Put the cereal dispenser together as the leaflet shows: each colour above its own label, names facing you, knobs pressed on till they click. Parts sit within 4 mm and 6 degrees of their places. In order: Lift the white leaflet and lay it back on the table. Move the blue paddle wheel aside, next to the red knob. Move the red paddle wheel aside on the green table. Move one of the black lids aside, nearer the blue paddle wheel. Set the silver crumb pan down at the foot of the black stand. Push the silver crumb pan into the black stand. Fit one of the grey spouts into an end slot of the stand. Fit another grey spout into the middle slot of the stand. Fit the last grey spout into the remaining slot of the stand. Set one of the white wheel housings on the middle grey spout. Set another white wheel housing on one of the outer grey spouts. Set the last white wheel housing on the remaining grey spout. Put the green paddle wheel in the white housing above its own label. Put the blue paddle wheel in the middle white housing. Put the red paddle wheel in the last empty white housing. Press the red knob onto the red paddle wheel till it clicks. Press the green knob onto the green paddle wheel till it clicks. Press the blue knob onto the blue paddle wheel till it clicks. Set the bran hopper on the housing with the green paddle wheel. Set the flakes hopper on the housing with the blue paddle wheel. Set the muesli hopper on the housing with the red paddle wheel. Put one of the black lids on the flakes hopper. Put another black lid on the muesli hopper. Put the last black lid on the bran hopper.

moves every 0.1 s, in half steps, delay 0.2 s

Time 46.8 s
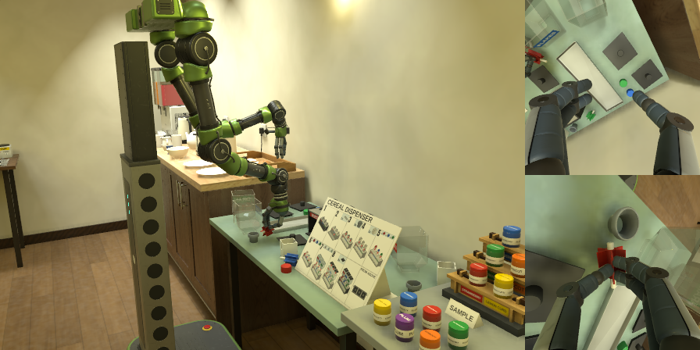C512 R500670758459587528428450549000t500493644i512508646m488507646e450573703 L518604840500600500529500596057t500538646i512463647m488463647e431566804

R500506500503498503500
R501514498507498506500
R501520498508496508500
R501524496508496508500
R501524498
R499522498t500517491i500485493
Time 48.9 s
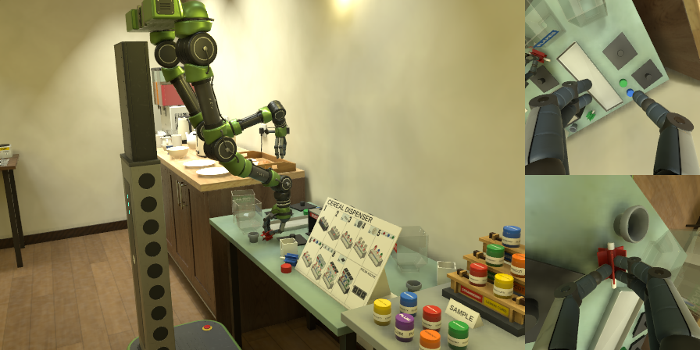C512 R500675758454583532430444544002t500490645i512510646m488510647e455572706 L519604840500600500529500596057t500538646i512463647m488463647e431566804

R527430485491498481500
R549434474486496469500t500499500m500501500
R565444466482496462500i500501500
R574458465478496459500t500498501
R576468465476496458500
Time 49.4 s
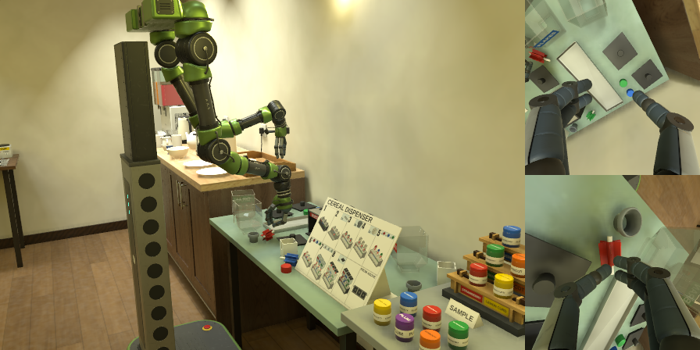C512 R508663754467591525422459547003t500490645i512510646m488510647e448573701 L518604840500600500529500596057t500538646i512463647m488463647e431566804

R573478470474496459500t500490500i500509500m500509500
R565486475472494459500t500485500i500514500m500514500
R555496482471494463500m500513500
R541506488474496468500
R528518495480498476500
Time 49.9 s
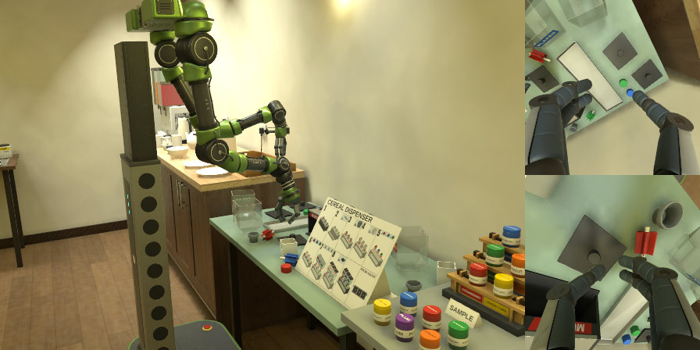C512 R521660749489599509414486548027t500477645i512521646m488521647e448573702 L519604840500600500529500596057t500538646i512463647m488463647e431566804

R515530498
R505530497
R501522498
hold
hold
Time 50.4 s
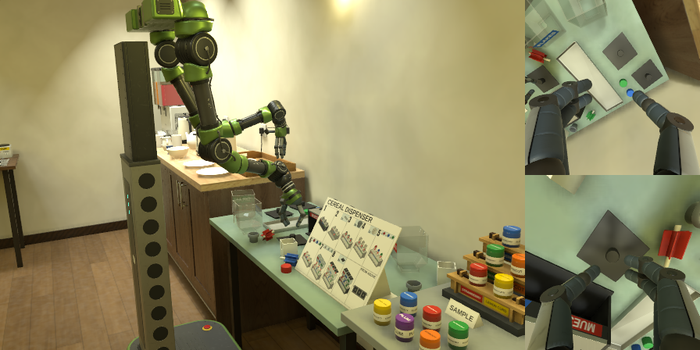C512 R525665748499600500412499548033t500474645i512525646m488525647e450572705 L519604840500600500529500596057t500538646i512463647m488463647e431566804

hold
hold
R498514499501498498500
R499532498
R499548498
R499556498500498500500
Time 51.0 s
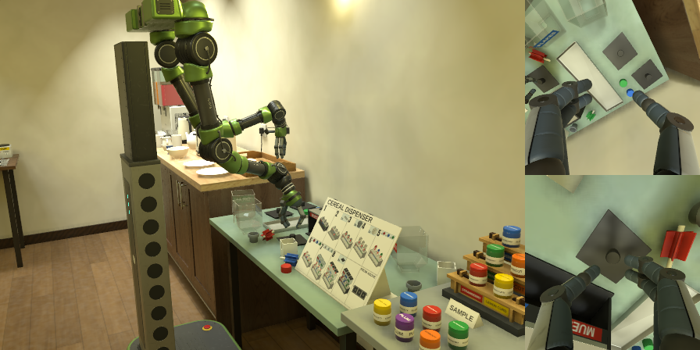C512 R525667748500600500412500548033t500474645i512525646m488525647e451572705 L518604840500600500529500596057t500538646i512463647m488463647e431566804

R498554499
R498548499t500504500i500496500m500496500
R498536499t500505500m500495500
R498522499t500505500i500496500m500495500
R498512499t500505500i500496500m500495500
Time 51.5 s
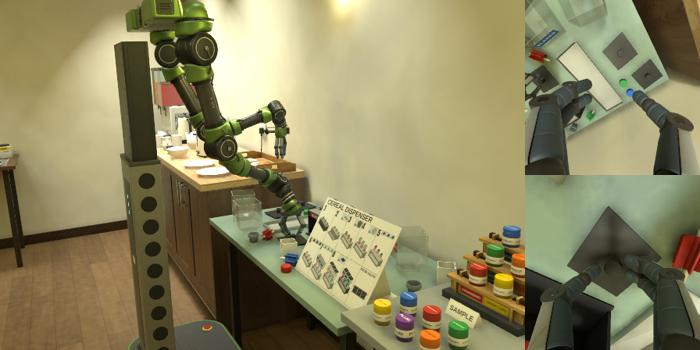C512 R525677748500600500412500547028t500477645i512522646m488522647e456571710 L519604840500600500529500596057t500538646i512463647m488463647e431566804

Rt500505500i500496500m500495500
Rt500505500i500496500m500495500
Rt500499500i500496500m500499500
Rt500501499i500499500m500498499
Rt500508497i500496498m500494497
R498494499t500514495i500493497m500490496
R499472498t500515495i500491497m500489497
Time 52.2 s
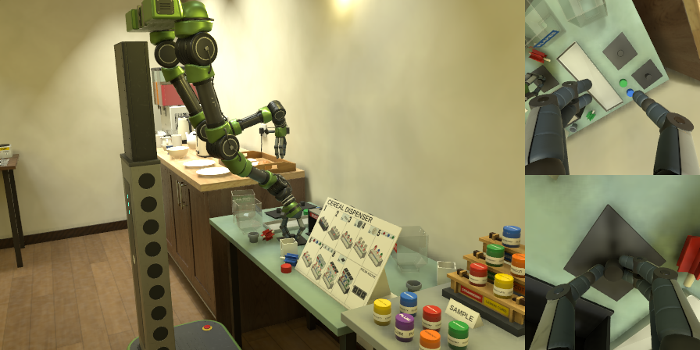C512 R525679748500600500412500547019t500481645i512517646m488517647e457571711 L518604840500600500529500596057t500538646i512463647m488463647e431566804

R495446495m500489497
R484422477504500501500t500513495i500490497m500488496
R464410459508500502500
R433420442508502502500t500514495i500488496m500486495
R406440436t500514494
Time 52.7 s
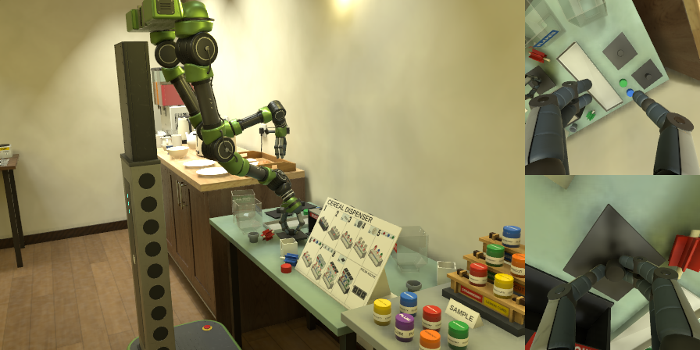C512 R522668744499600502412498547016t500483645i512517646m488518647e449573703 L519604840500600500529500596057t500538646i512463647m488463647e431566804

R389474436
R386504439498500499500
R406532449494500498500
R434548461492500498500
R463552475
